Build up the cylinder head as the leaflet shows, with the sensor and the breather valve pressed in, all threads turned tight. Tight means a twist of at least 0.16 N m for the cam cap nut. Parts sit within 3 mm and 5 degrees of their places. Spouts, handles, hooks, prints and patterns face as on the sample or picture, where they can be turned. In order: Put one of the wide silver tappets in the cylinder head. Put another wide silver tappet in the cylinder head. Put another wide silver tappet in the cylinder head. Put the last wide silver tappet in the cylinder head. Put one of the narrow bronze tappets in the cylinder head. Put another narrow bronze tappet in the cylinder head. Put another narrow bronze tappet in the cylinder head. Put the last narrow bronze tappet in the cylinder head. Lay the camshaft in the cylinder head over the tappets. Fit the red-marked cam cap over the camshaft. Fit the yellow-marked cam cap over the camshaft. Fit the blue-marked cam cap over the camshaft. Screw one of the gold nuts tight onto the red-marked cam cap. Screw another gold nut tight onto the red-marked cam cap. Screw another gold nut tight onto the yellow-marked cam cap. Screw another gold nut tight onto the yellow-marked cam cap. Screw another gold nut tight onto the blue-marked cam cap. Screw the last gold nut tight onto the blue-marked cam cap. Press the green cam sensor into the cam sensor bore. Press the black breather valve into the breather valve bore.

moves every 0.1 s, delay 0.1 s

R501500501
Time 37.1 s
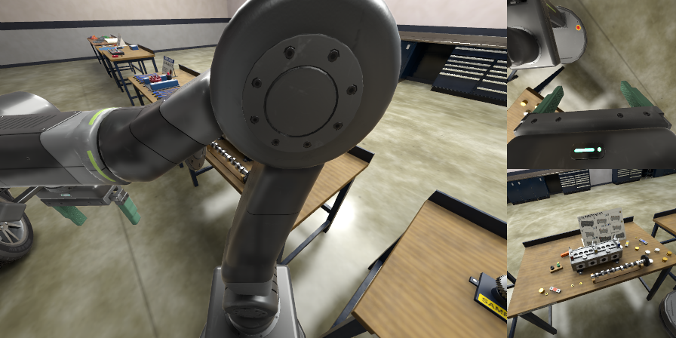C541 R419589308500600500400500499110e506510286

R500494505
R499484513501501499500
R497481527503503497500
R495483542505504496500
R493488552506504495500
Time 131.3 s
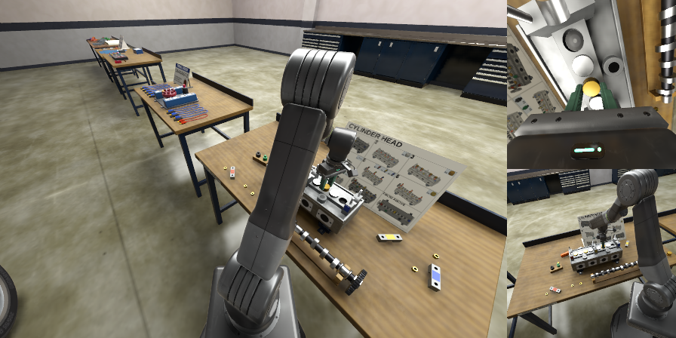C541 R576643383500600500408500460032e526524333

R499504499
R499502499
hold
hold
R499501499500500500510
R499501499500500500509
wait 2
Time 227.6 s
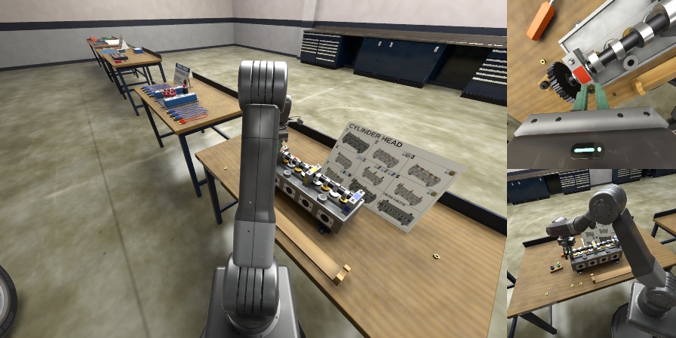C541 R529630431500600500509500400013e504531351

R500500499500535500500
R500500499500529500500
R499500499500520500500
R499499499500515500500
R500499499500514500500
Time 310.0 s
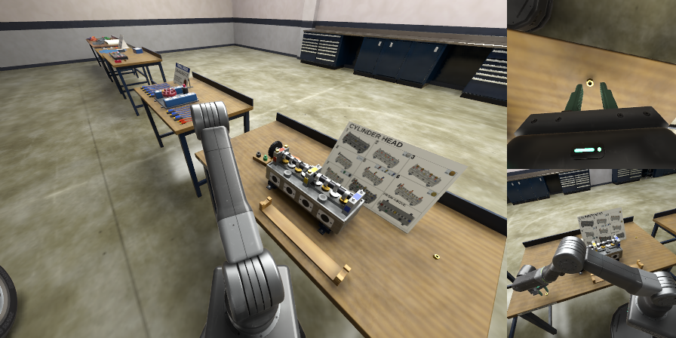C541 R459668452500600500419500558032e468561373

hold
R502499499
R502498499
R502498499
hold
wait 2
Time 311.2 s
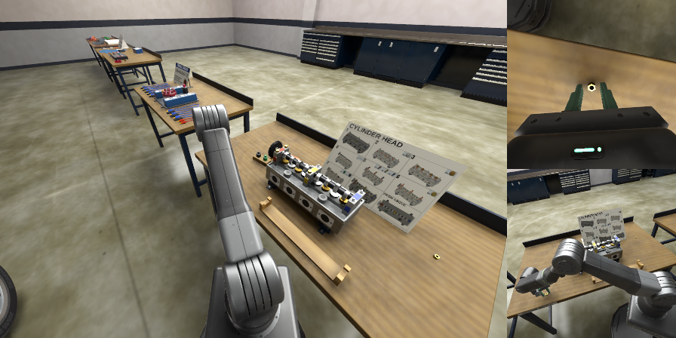C541 R460675451500600500419500559032e468564375

R501501499
hold
R500499499500500500468
hold
hold
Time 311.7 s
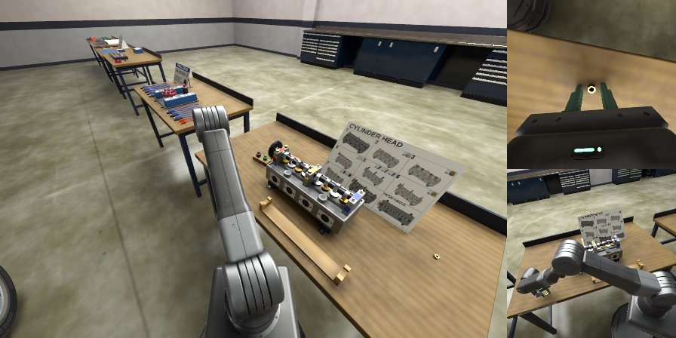C541 R460676451500600500419500559032e468564375

hold
hold
hold
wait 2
R504488497500496501500
R508476494500492501500
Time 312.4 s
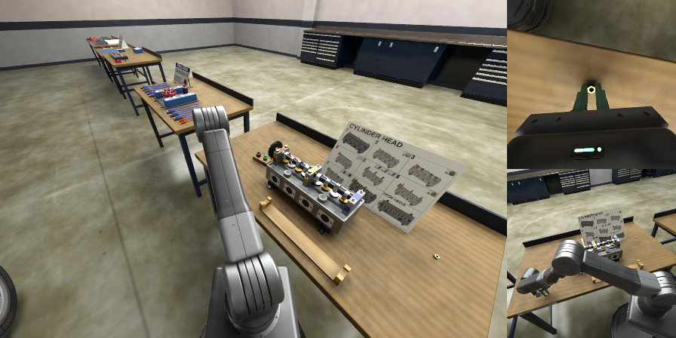C541 R460674451500600500418500557013e469563374

R517467487500486500500
R526465481500480500500
R532465478500475500500
R535468476500472500500
R536470475500470499500
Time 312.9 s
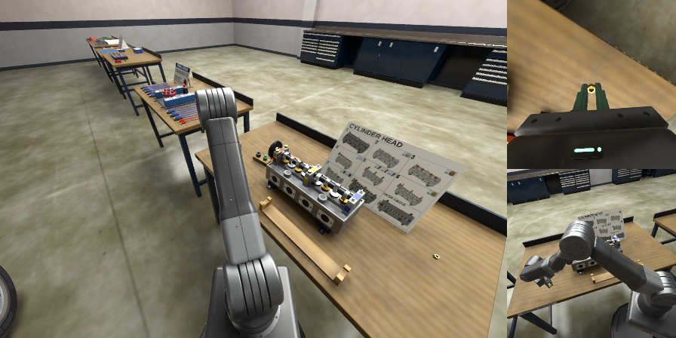C541 R474656441499600500402499520013e478545364

R536471475500468499500
R536473474499466500500
R536474474499464500500
R537474476500463499500
R537476477500464499500
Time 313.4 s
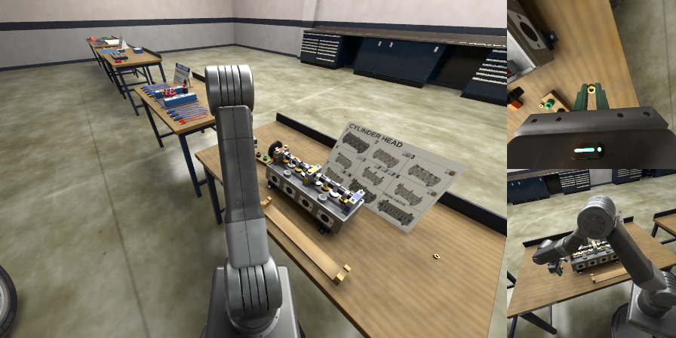C541 R494641427500600500410500456013e489531350

R537478478500464500500
R538479480500463500500
R539480481500463500500
R540482482500464499500
R542483484500464499500
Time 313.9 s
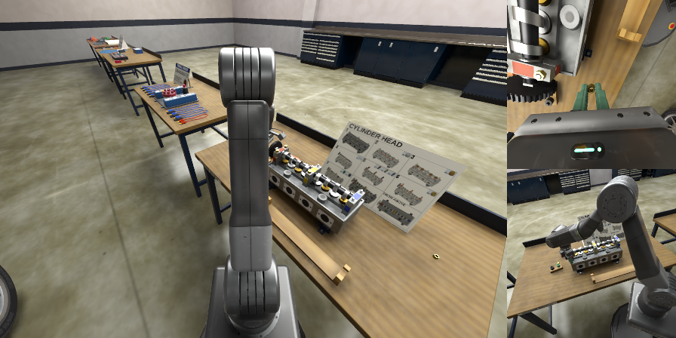C541 R515630417500600500460500409013e498523339

R543484484500463500500
R545485485500463500500
R547486486500464499500
R548488487500465499500
R548490488500467500500
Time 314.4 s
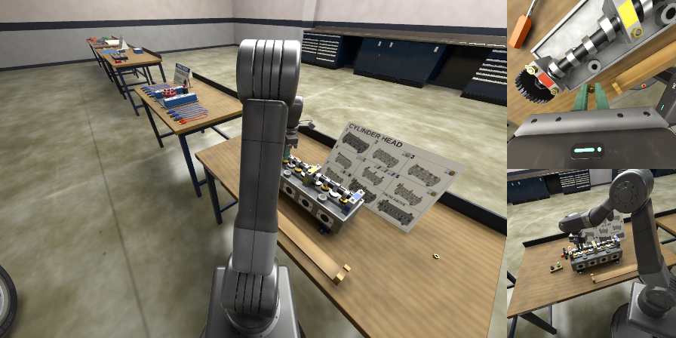C541 R540623409500600500527500404013e508521334

R549491489500469500500
R549494489501471499500
R548499489501475499500
R544504489500479499500
R530511493500485500500
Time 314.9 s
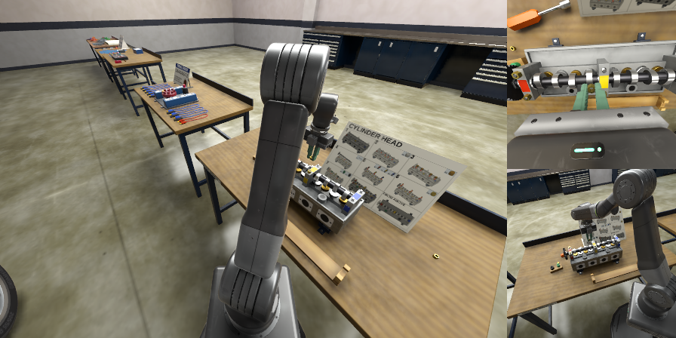C541 R567621403500600500571500429013e519523334

R515516496500491500500
R505511498500496499500
hold
hold
hold
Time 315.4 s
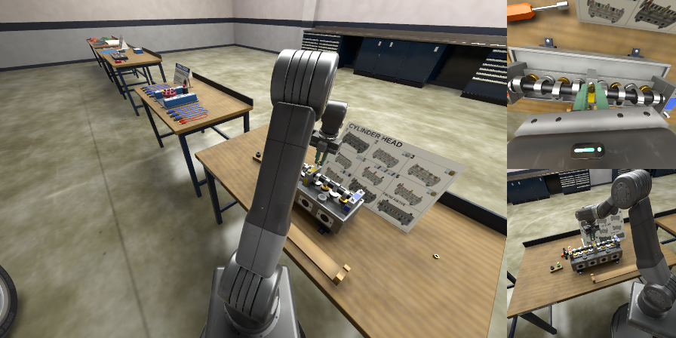C541 R571626402500600500576500435013e521525336

hold
hold
R498499499
R497499499
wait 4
R499500499
R499502499
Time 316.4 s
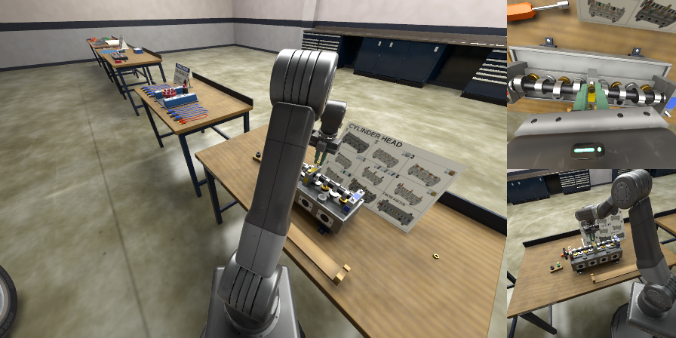C541 R571626402500600500576500435013e521525336

R499503498
R500503498
R500503499
R499504499
R499504499
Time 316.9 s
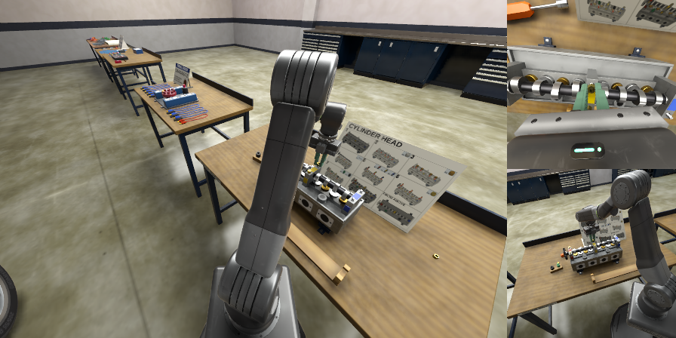C541 R571628402500600500576500435013e522525337

R499502499
hold
hold
R499501500500511500500
R499501500500524500500
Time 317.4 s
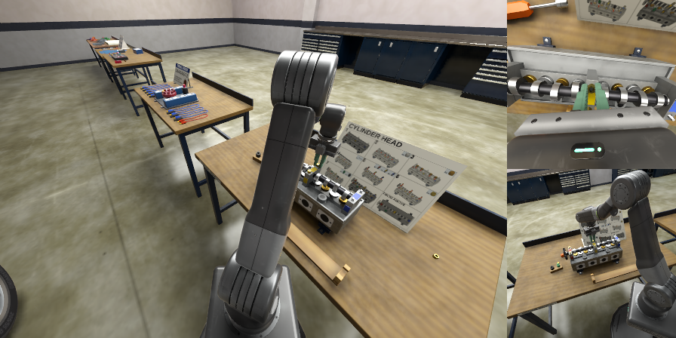C541 R571629402500600500572500430013e522525337

R499501500500538500500
R499501499500549500500
R499501499500554500500
R499501499500555500500
R499501499500556500500
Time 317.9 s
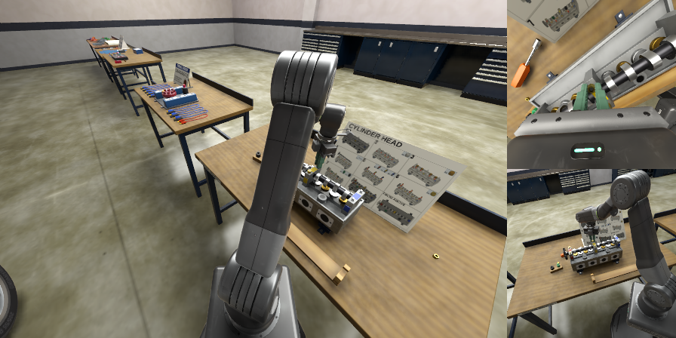C541 R571629402500600500491500400013e522525337

R499501499500556500500
R499500499500555500500
R499500499500555500500
R499500499500555500500
R499500499500555500500
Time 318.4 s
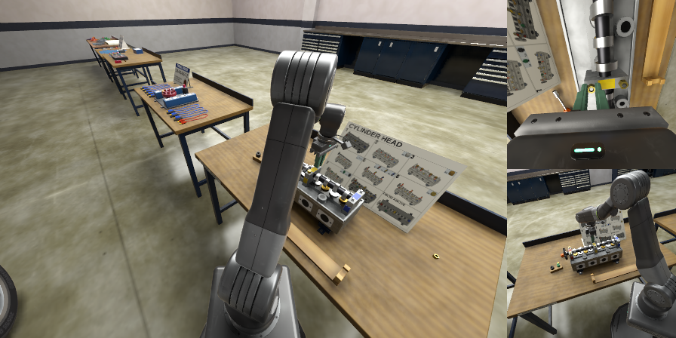C541 R571629402500600500409500458013e522525337

R499500499500555500500
R499500499500555500500
R499500498500554500500
R499500498500554500500
R499500499500555500500
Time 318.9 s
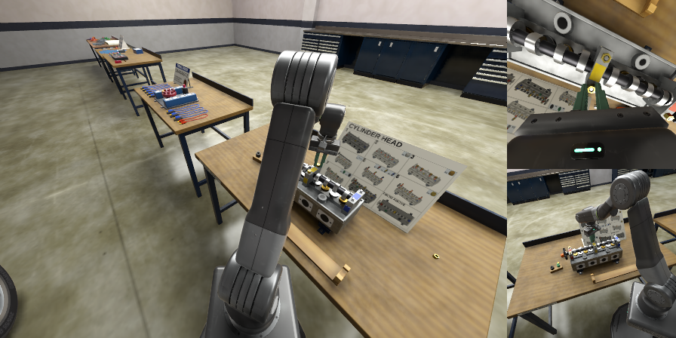C541 R571629402500600500418500558013e522525337

R499500499500555500500
R498500499500555500500
R498500499500555500500
R498500499500554500500
R498500499500554500500
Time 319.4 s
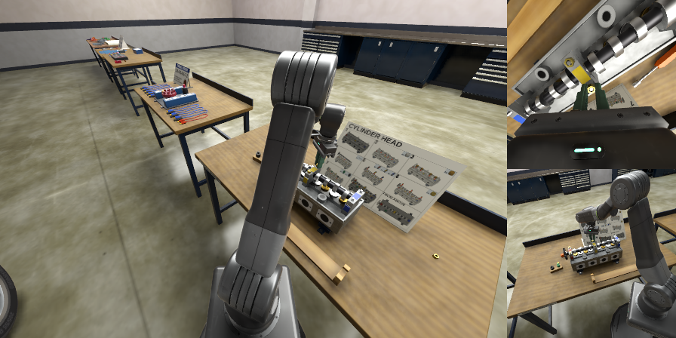C541 R571629402500600500509500600013e522526338

R498500499500555500500
R498500499500555500500
R498500499500554500500
R498500499500554500500
R499500499500555500500
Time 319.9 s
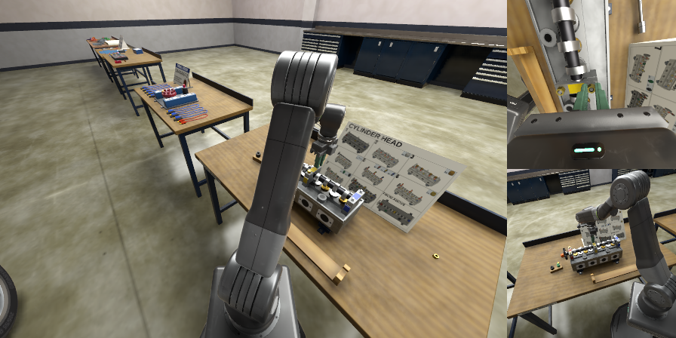C541 R571629402500600500591500542013e522526337

R499500500500553500500
R499500500500543500500
R499500500500530500500
R499500500500516500500
hold
